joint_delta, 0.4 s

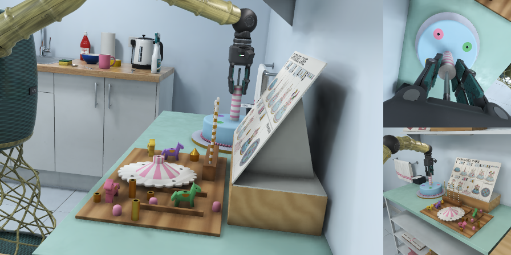R joints 127 -5 20 54 -14 -74 107, 952 -15 1040, 1 0 -100, -100 -6 -1, 31. Torso joints 533. Base. Camera 852 -1409 1244, -4 97 -25, 100 6 8

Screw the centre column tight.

R511462422499589506883517 B500500500
